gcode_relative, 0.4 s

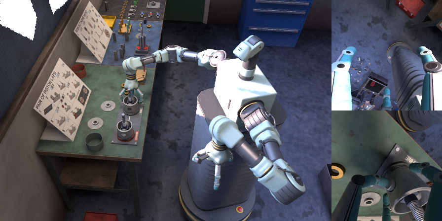R 511 -411 46, 7 24 -97, 25 93 25, 62, tips 0 -3 130, 53 30 139, -46 25 139. L 305 367 385, 0 0 -100, 72 -70 0, 142, tips 0 82 147, 71 -41 147, -71 -41 147. Base. Camera 660 926 1390, -18 -65 -73, -97 25 2

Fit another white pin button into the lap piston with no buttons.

T1 G91 G1 X1.0 Y2.4 Z3.4 A0.0 B0.0 C0.0 S73.1
T1 M100 (index) 4.0 1.5 1.3
T1 M100 (middle) -6.8 3.5 0.1
